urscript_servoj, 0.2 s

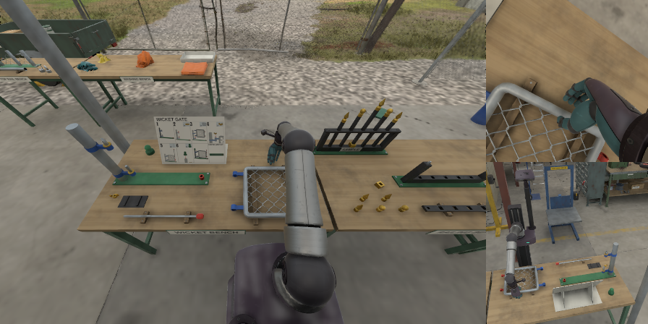R joints 4 73 -4 47 14 62 -6, 663 -15 844, -61 17 -78, 79 0 -62, 35, tips 15 22 124, 21 72 125, 4 72 125, -12 73 122, -28 75 109. Torso joints 730. Base. Head 0 50. Camera 21 153 1612, 64 0 -77, 0 -100 0
servoj([0.0733, 1.2759, -0.0762, 0.8154, 0.2370, 1.0841, -0.1041])
rq_move(161)
set_thumb([0.015, 0.022, 0.124])
set_index([0.021, 0.072, 0.125])
set_middle([0.004, 0.072, 0.125])
set_ring([-0.012, 0.073, 0.122])
set_little([-0.028, 0.075, 0.109])
set_torso([0.730])
set_base([0.000, 0.000, 0.0000])
set_head([-0.0009, 0.8733])

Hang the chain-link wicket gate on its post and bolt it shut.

servoj([0.0693, 1.2706, -0.0739, 0.8529, 0.2386, 1.0521, -0.1073])
set_little([-0.027, 0.075, 0.109])
set_base([0.000, 0.000, -0.0001])
set_head([0.0006, 0.8743])
